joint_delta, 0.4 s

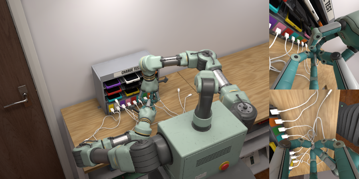R joints 94 17 -92 90 135 -111 -34, 490 -34 152, -9 0 -100, -80 59 7, 13, tips 0 -17 131, 9 5 134, -16 6 133. L joints 52 33 -89 133 -5 -75 -84, 481 -22 153, 81 -57 -12, 5 -13 99, 1, tips 0 12 146, 3 -5 143, -6 -5 146. Torso joints 392. Base. Camera -544 495 1253, 69 -30 -66, -42 -91 -3

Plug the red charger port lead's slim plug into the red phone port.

R500500500500500500500504t500497500i502501500m498501500 L499501500501500499500546t500465473i467523461m539524454 B500500500
